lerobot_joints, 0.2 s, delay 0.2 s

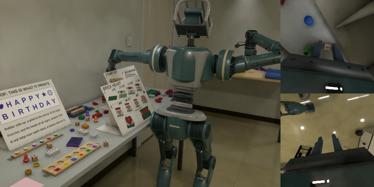R joints 128 71 -98 120 -65 106 -39, 338 -299 343, 1 0 -100, 100 2 1, 31. L joints 81 94 -118 61 -52 64 -93, 258 663 25, 11 -26 -96, -73 -68 10, 34. Torso joints 370. Base. Camera -1543 -490 633, 85 45 -27, 47 -88 2
{"right_j1.pos": 127.6, "right_j2.pos": 70.7, "right_j3.pos": -98.5, "right_j4.pos": 120.4, "right_j5.pos": -65.4, "right_j6.pos": 106.2, "right_j7.pos": -38.9, "right_grip.pos": 28, "left_j1.pos": 81.1, "left_j2.pos": 93.8, "left_j3.pos": -118.3, "left_j4.pos": 61.1, "left_j5.pos": -52.1, "left_j6.pos": 64.1, "left_j7.pos": -93.3, "left_grip.pos": 31, "t1.pos": 369.9, "forward.pos": 0.0, "left.pos": 0.0, "turn_left.pos": 0.0}

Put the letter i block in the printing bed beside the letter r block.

{"right_j1.pos": 127.6, "right_j2.pos": 70.7, "right_j3.pos": -98.5, "right_j4.pos": 120.4, "right_j5.pos": -65.4, "right_j6.pos": 106.2, "right_j7.pos": -38.9, "right_grip.pos": 28, "left_j1.pos": 81.1, "left_j2.pos": 93.8, "left_j3.pos": -118.3, "left_j4.pos": 61.0, "left_j5.pos": -52.0, "left_j6.pos": 64.1, "left_j7.pos": -93.4, "left_grip.pos": 9, "t1.pos": 369.9, "forward.pos": 0.0, "left.pos": 0.0, "turn_left.pos": 0.0}
